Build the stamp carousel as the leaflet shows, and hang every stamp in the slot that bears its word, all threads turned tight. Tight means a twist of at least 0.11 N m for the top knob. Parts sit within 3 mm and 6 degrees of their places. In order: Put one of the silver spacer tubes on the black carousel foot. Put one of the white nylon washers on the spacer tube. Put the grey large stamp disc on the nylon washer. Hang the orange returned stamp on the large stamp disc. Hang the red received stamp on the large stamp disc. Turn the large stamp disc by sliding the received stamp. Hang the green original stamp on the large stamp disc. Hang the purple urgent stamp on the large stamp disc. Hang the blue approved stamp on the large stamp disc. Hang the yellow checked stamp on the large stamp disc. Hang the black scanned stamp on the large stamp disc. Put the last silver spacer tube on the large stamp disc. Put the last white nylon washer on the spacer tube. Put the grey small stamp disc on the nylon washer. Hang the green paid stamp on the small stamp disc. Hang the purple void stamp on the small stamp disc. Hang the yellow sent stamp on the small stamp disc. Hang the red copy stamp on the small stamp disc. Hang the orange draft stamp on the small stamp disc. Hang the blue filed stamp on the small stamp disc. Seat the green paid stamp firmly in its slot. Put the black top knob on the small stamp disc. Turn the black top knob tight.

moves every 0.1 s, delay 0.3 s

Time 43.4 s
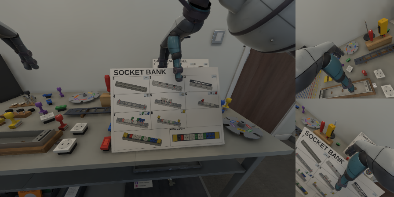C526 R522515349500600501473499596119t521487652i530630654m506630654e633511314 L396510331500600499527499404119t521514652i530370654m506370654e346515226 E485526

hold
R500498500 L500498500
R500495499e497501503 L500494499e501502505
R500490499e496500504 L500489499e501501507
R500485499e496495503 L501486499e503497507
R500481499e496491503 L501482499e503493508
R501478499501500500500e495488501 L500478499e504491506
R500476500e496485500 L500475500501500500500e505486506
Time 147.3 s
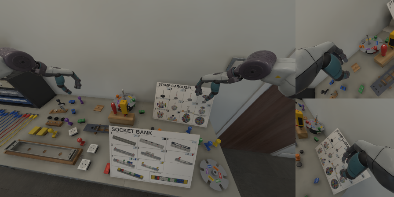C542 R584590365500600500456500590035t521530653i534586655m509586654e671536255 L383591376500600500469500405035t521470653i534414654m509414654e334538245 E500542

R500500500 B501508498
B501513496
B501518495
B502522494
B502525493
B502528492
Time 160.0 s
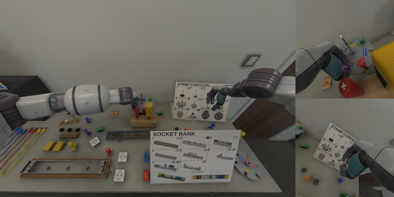C542 R600603356499600500515500599033t521531653i533585655m509584654e674540244 L475637384501600504508504400035t521470653i534415655m509415654e373563306 E500542

R515513490499518499500 L465472491499507500500e467480472
R515513490499518499500 L459473490499508500500e465480466
R515513490500519499500 L458473489499509500500e466481463
R516513490500519499500 L459472489499509500500e468481462
R517515489499518499500 L460474489498508501500e470482462
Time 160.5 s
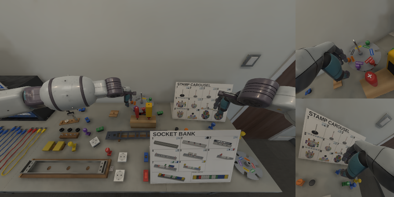C542 R609610351499600500548500588033t521531653i533585655m509584654e675541242 L461621380501600503498503400035t521470653i534414655m509414654e360553294 E500542

R517512491499518499500 L460472490499508501500
R516512491499518499500 L459472490499509500500
R515514490499518499500 L458474489498509500500
R515513490499518499500 L459473490498508500500
R516513490499518499500 L461474490499507500500
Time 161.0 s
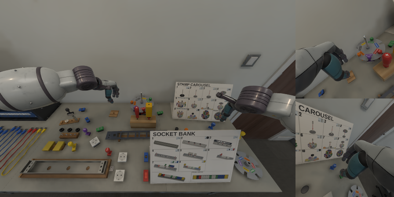C542 R618616345499600501575500566033t521531653i533585655m509584654e674542242 L438606374500600502481502402035t521470653i534414655m509414654e344544273 E500542

R517514490499518500500 L464476491499507501500
R517513490499518500500 L472481493499506501500
R516513490499519499500e499499507 L481487495499504500500
R516513491499519499500 L490493498499502500500
R516513492499518499500
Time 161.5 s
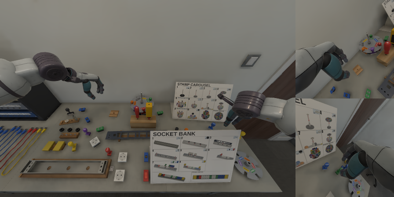C542 R627624340499600501593500536033t521531653i533585655m509584654e674543244 L419593368500600501468501405035t521470653i534414655m509414654e337540255 E500542

R516514490499518500500
R516513491500518500500
R516512490499518499500
R516512490499518499500
R516512490499518500500
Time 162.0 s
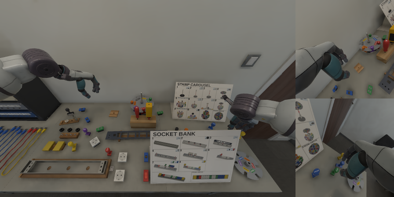C542 R636631335500600501600500502033t521531653i533585655m509584654e674544246 L416591367500600500466500406035t521470653i534414655m509414654e336539253 E500542

R515512491500516500500
R512509493500513500500 L500500500
R508506495499509500500
R504503497499505499500
hold
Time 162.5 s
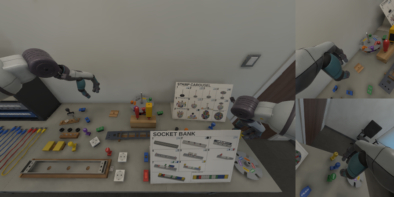C542 R644637330500600501596501471033t521531653i533585655m509584654e673545246 L416591367500600500466500406035t521470653i534414655m509414654e336539253 E500542

hold
hold
R504506505
R507512510500499501500
R506517510
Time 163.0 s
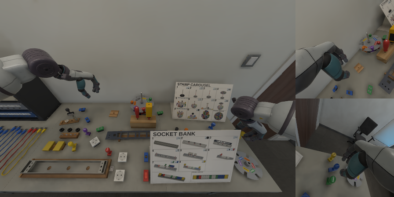C542 R645638329500600500594500467033t521531653i533585655m509584654e673546247 L416591367500600500466500406035t521470653i534414655m509414654e336539253 E500542

R504520507
R503519503
R501515500e499500505
R500508499
hold
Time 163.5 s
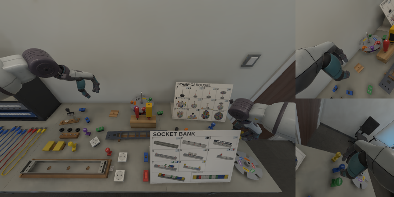C542 R648647333499600499595500467033t521531653i533585655m509584654e672548251 L416591367500600500466500406035t521470653i534414655m509414654e336539253 E500542

hold
hold
Rt500502500i500499500m500499500
Rt500505500i500495500m500495500
Rt500505500
Rt500505500i500495500m500495500
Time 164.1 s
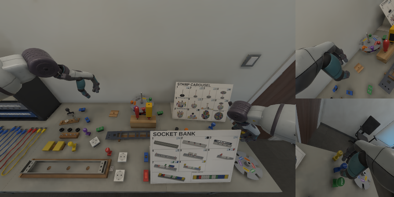C542 R648649333500600500595500468032t521532653i533584655m509584654e672547252 L416591367500600500466500406035t521470653i534414655m509414654e336539253 E500542

Rt500505500i500495500m500495500
Rt500505500i500495500m500495500
Rt500500499i500499500m500495500
Rt500499499i500501499m500495500
Rm500495500
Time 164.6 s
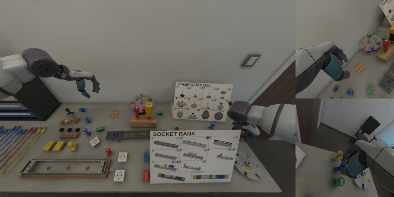C542 R648649333500600500595500467019t521538654i534578655m509576654e672547252 L416591367500600500466500406035t521470653i534414655m509414654e336539253 E500542

Rm500495500
Ri500501500m500495500
Rm500495500
Rm500500499
Rt501505500i500498500m500499499
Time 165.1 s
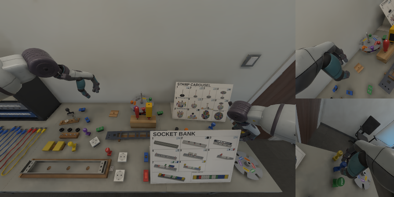C542 R648649333500600500595500467017t521536653i534579654m509569655e672547252 L416591367500600500466500406035t521470653i534414655m509414654e336539253 E500542

R500498500
R500488500
R500476501i499497500m500498500
R500462500500498500500t500504499i499496499
R497454501500496500500
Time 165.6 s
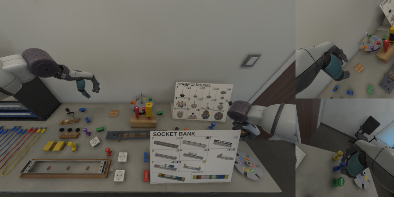C542 R648647333500600500595500468014t521539653i534580655m509567654e672547251 L416591367500600500466500406035t521470653i534414655m509414654e336539253 E500542

R482461508500494500500t500506499i500496499
R466474515500493500500t501506498i500496499m500498499
R456486521499493500500t501507498i499495499e491499534
R452495523499493500500t501508498m500497499e487500542
R450500523500493500500i499494498e484502545
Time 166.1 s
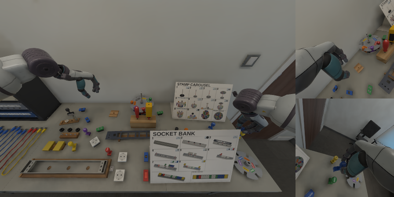C542 R640627336499600501597501475012t521540653i534579655m509565654e672544251 L416591367500600500466500406035t521470653i534414655m509414654e336539253 E500542

R450501521500494500500t501507498e483504544
R451499521500494500500t501505499i499494499m500499500e480504544
R451499522500493500500e478504543
R451501522500493501500e476501543
R451502522500494501500e473491545 Le500498500
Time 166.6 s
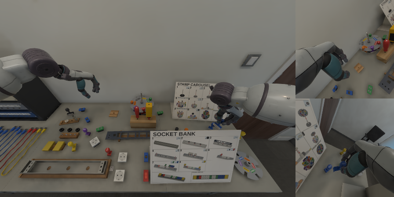C542 R613626348500600500599500488011t521540653i534579655m509564653e664545274 L416591367499600500466500406035t521470653i534414655m509414654e336539253 E500542

R451500522500494500500e467478548
R450498522500493500500e464471547
R451499522500493500500t501508498i499494498e464481542
R451500522500494501500t501509498e462486539
R451499522500494501500t501508498e460484537
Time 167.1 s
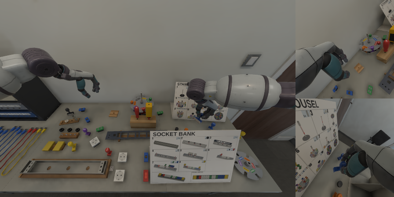C542 R586626360500600500600500500011t521540653i534579655m509563654e646538299 L416591368499600500466500406035t521470653i534414655m509414654e336538253 E500542

R451500522500494500500t501506498m500501500e460490534
R452500522500493500500t501505499e461498530
R451499522500493501500t501506499e461501527
R451500521501494501500t501507498m500499500e460502525
R451500522501494500500t501508498i499493498
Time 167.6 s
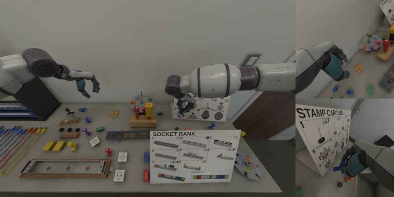C542 R559626371500600500599500512011t521540653i534579655m509564654e624532318 L416591367499600500466500406035t521470653i534414655m509414654e336538253 E500542

R451502522501493500500t501509498
R452506521500493501500i499492498m500499499
R457514519501493501500
R463521516501493500500
R474524511501495500500
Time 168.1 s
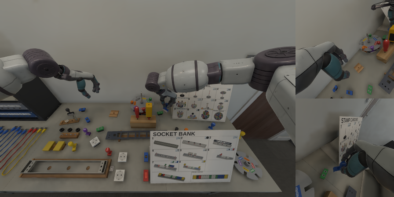C542 R532627383500600499597500524010t521540653i534579655m509563654e601535331 L416592368499600500466500406035t521470653i534414655m509414654e337538253 E500542

R486520507501497501500
R495512502
R500504500
Rt502508498m500500501
Rt502506498i499493498m500501501
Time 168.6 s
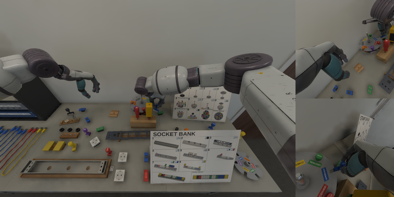C542 R519637388500600500595500532010t521541653i534579655m509563653e588542335 L416592367500600500466500406035t521470653i534414655m509414654e337538253 E500542

hold
hold
R493498501504499500500
R486496502507499501500
R483496502506500501500
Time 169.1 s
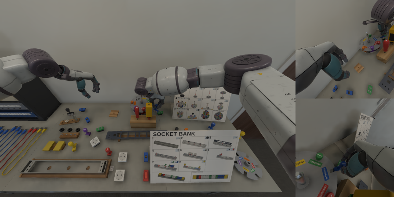C542 R519637388500600500595500532010t521540653i534579655m509563654e589542335 L416592368500600500466500406035t521470653i534414655m509414654e337538253 E500542

R483498504505500501500
R484500506
R485501505
R485501496
R486501487
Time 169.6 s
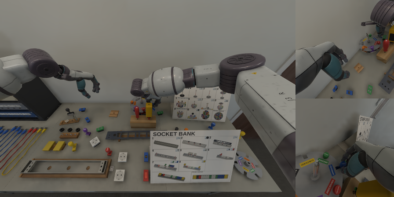C542 R511636391498600510595499533010t521540653i534579655m509563654e583542336 L416592368500600500466500406035t521470653i534414655m509414654e337538253 E500542

R485500483
R483500483
R481501485
R479501487
R478501490e479500504
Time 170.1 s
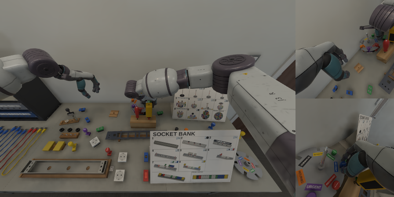C542 R502636385498599510594499533010t521540653i534579655m509564654e577543337 L416591368500600500466500406035t521470653i534414655m509414654e336538253 E500542

R478501493e479500503
R477500496
R476499499
R476501502
R477500505t503506499
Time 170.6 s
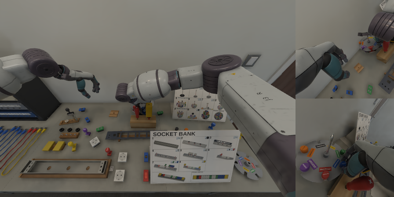C542 R490637380498600510595499533010t521540653i534579655m509564654e567544339 L416591368500600500466500406035t521470653i534414655m509414654e336538253 E500542

R479500508
R481501510
R489504507
R496506503t502508498
R500505501i498492498
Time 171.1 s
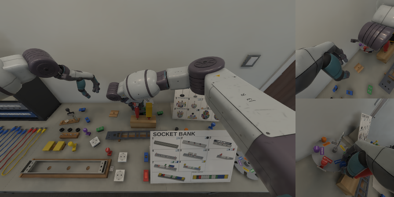C542 R478637382498600509595499533011t522540653i534578655m509564654e555546339 L416592368500600500466500406035t521470653i534414655m509414654e337538253 E500542

hold
Rt502509498
hold
hold
hold
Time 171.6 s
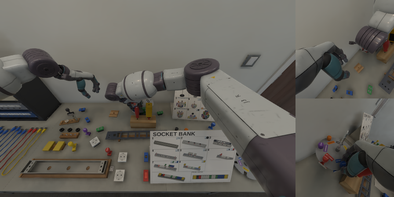C542 R477639383498600509595499533011t522540653i534579655m509564654e554547339 L416591368500600500466500406035t521470653i534414655m509414654e336538253 E500542

Rt502508498 L495507493t500498500i500502500m500501500
Rt501504499i499496499 L489514484500499500500
Rt500499500i500501500 L481522476
Rm500501500 L477527470500498499500
Rt500499500i500501500 L474531467
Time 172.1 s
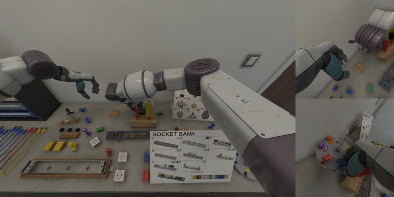C542 R477639383498600509595499533011t522540653i534579655m509564654e554547338 L414595364499600500467500406033t521469653i534416655m509415654e335539249 E500542

Rt500499500m500502500 L474532467500498500500
Rt500498500i500502500m500503500 L475532468
R500499500t500494500i500505500m500507500 L475532468500498500500
R501491500t500492500i500507500m500514501 L474532467499498500500
R502480500t500492500i500507499m500517500 L473531467499498500500
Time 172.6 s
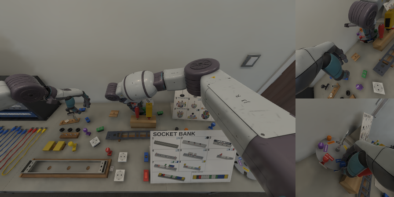C542 R477639383498600510594499533015t521538653i534581655m509566654e554547339 L401611347500600500470500405032t521468653i534416655m509415654e331541227 E500542

R506469500500497499500t500496500i500504499m500514500 L474531467e500498464
R511464499499492499500t500499500i500501500m500508500 L475532467500498500500
R519460498499487499500i500498500 L475530469
R524458497499483499500i500497500 L477528471500498500500
R526458497499482499500 L482523476
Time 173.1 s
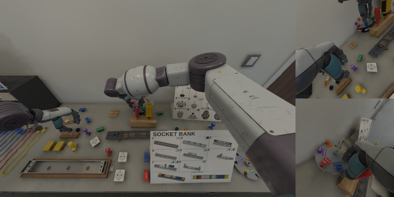C542 R480627383498600509592498538037t521530653i534589655m509585654e559539339 L387628328500600500473500404032t521468653i534416655m509415654e332539206 E500542

R526459497499481500500 L488516483499499500500
R527460497499481499500 L493508492
R528463498499482499500
R531469497498482499500 L500500500500500500500
R535475496499481499500
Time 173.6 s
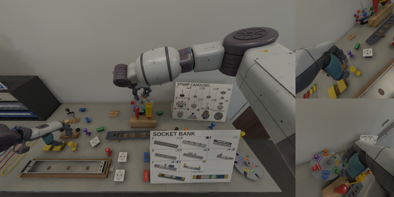C542 R494604381497600508574497567035t521530653i534586655m509586654e582520335 L379639317500600500475500403032t521468653i534416655m509415654e333536196 E500542

R539481495499481500500
R542487494499482500500
R545493494499482500500e557496467
R548498494499481499500e557500463
R549499494499481500500e558504458
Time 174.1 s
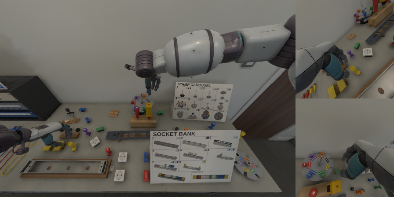C542 R513591379497600505546497589035t521530653i534586655m509586654e611512323 L378639317500600500475500403032t521468653i534416655m509415654e333536196 E500542

R549500493499482500500
R549499493499482500500 L500500500
R549500494499482500500
R549501494499481500500
R549500494499481500500e539512449
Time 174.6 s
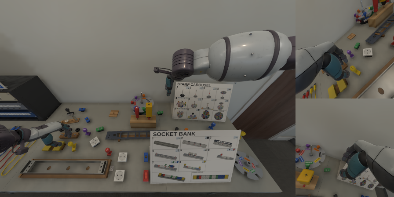C542 R540590376498600503512497599035t521530653i534586655m509586654e642514300 L378638317500600500475500403032t521468653i534416655m509415654e333536196 E500542

R549500494499482500500e534510450
R548499494500482500500e529513452
R547500494500482500500e524514456
R545500495499483499500
R536501496499487499500
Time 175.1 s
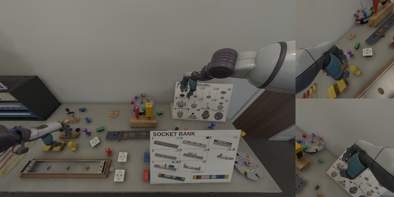C542 R566590372499600501476498597035t521530653i534586655m509586654e662521273 L378639317500600500475500403032t521468653i534416655m509415654e333536196 E500542

R524500498499491500500
R512500499499495500500
hold
hold
hold
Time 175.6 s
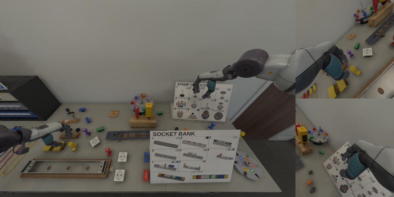C542 R583591371500600500456499590035t521530653i534586655m509586654e669527260 L378639317500600500475500403032t521468653i534416655m509415654e333536196 E500542

hold
L506504498
L511509496
L511515496
L507518498e499507508
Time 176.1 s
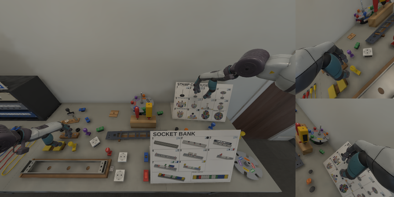C542 R583591371500600500456500590035t521530653i534586655m509586654e669527260 L379639317500600500475500403032t521468653i534416655m509415654e333537197 E500542

L503517499
L501514500
L500508500
hold
L501500500
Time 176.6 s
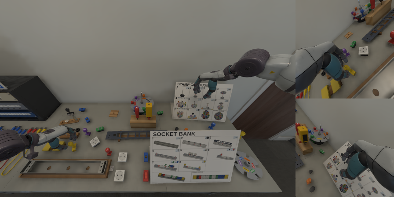C542 R583590371500600500456500590035t521530653i534586655m509586654e669527260 L383648316500600500475500403032t521468653i534416655m509415654e332539200 E500542

hold
Lt500498500i500503500m500502500
Lt500495500i500506500m500505500
Lt500495500i500507500
Lt500495500i500507500m500505500
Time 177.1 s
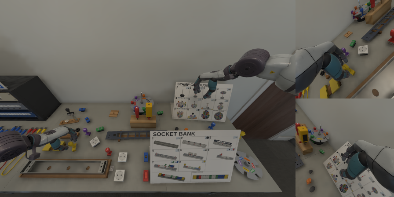C542 R583590371500600500456500590035t521530653i534586655m509586654e669527260 L383648316500600500475500403031t521468653i534417655m509416654e332539201 E500542

Lt500495500i500507500m500505500
Lt500495500i500507500m500505500
Lt500500499i499502499m500505500
Lt500496499i499503499m500501500
Lt501492497i499503498m500502498
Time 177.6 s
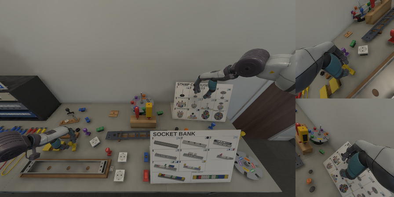C542 R583590371500600500456500590035t521530653i534586655m509586654e669527260 L383648316500600500475500403017t521462654i534426656m509423655e332539201 E500542

Lt501487497i499505498m500502498
L500498500t501489497m500503498
L500488500
L500475500
L500461499500502500500
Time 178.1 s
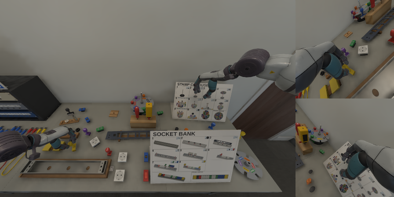C542 R583590371500600500456500590035t521530653i534586655m509586654e669527260 L383648316500600500475500403016t521461653i534427655m509423654e332539201 E500542

L499452499500505500500e504493479
L501447500500508500500e504495481
L503447504500509500500e502496487
L512454513500510500500e499501507
L522464524499511500500e495507528
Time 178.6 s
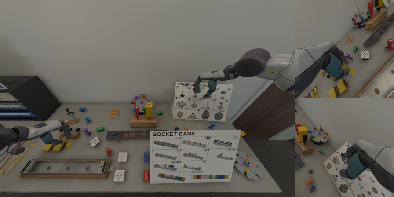C542 R583590370500600500456500590035t521530653i534586655m509586654e669527260 L383626316500600500469500405015t521461653i534427655m509423654e334535191 E500542

L531478533499510500500
L536489539499509500500
L538496540500509500500
L538499539500509500500
L538499538500508500500
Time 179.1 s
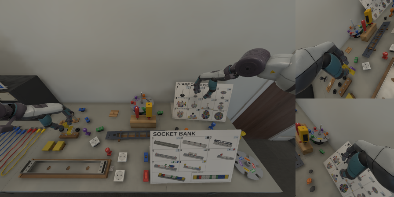C542 R583590370500600500456500590035t521530653i534586655m509586654e669527260 L395609329500600500452500412015t521461653i534427655m509423654e331538207 E500542

L538499539501508500500
L538500539501508500500e509505557
L538500539501508500500
L538499539501509500500
L539501537500509500500
